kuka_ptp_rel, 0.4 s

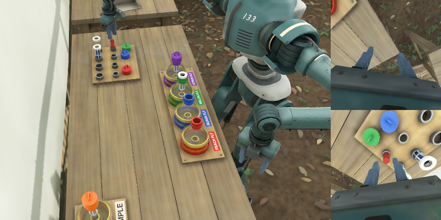R joints 99 70 -119 71 -80 71 -134, 456 -544 109, 1 0 -100, 73 68 0, 34. L joints 99 100 -101 124 -92 89 -126, 301 432 178, 1 0 -100, -49 87 0, 59. Torso joints 445. Base. Camera 804 901 1053, -28 -64 -71, -92 40 0

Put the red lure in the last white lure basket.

R: PTP_REL {A1 -0.48, A2 -0.43, A3 0.07, A4 -1.21, A5 0.49, A6 -0.20, A7 -0.85}
